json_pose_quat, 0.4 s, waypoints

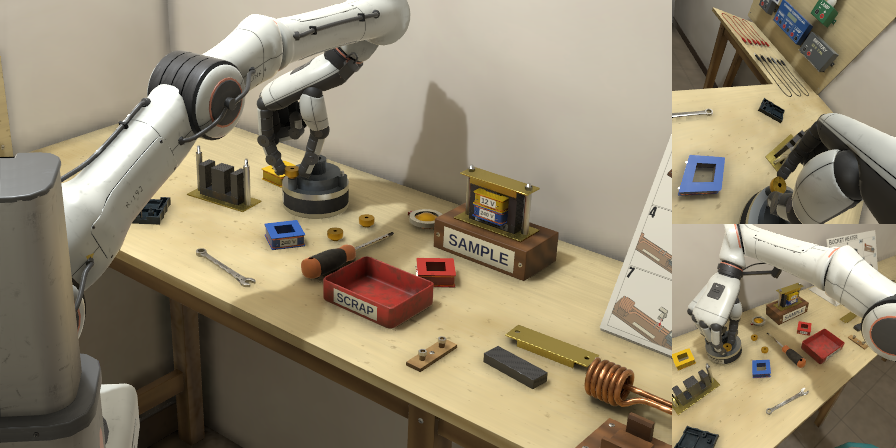R 640 -338 86, 1 0 -100, 35 94 0, 9, tips 21 45 177, 22 87 178, 10 64 89, -14 61 80, -31 60 72. Base. Camera -1066 -263 799, 90 -8 -43, -8 -100 1
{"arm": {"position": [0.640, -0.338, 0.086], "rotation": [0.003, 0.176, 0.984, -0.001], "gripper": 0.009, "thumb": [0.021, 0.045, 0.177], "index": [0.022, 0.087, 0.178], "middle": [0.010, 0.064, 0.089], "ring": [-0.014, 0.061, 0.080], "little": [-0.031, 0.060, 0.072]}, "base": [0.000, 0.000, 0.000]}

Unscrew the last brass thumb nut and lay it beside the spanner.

{"arm": {"position": [0.640, -0.339, 0.088], "rotation": [0.005, 0.411, 0.912, 0.000], "gripper": 0.013, "thumb": [0.022, 0.043, 0.177], "index": [0.022, 0.090, 0.179], "ring": [-0.014, 0.061, 0.079]}}
